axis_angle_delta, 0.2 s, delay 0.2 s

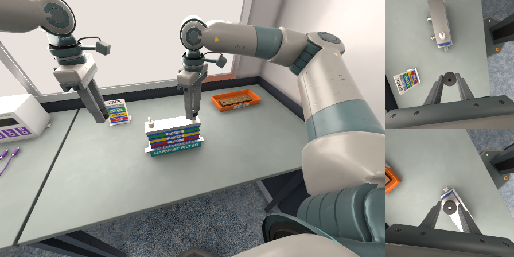R 546 -244 171, 0 0 -100, -60 80 0, 53. L 605 57 219, -1 0 -100, -97 24 1, 38. Base. Head -26 43. Camera 130 -38 519, 65 -32 -69, -44 -90 0

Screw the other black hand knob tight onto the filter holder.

right position: -0.1 0.0 0.0; rotation: 0.00 0.00 -1.00 42.0; gripper: 2.7
left position: 0.0 0.0 0.0; gripper: 2.9
base: 0.0 0.0 0.0
